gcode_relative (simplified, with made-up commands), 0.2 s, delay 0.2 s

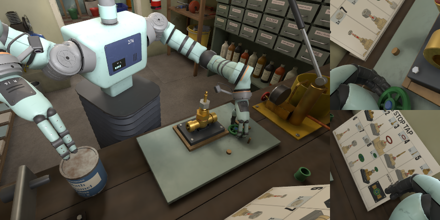R 393 -407 294, 0 0 -100, 100 0 0, 81, tips 13 -10 103, 18 89 104, 3 90 105. L 592 77 37, 0 0 -100, -71 70 0, 51, tips 13 -7 105, 20 -71 105, 6 -71 105. Base. Camera 679 -439 533, -49 58 -66, 77 63 -2

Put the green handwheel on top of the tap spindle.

T2 G91 G1 X-2.4 Y-2.9 Z20.8 A0.0 B0.0 C0.0 S35.9
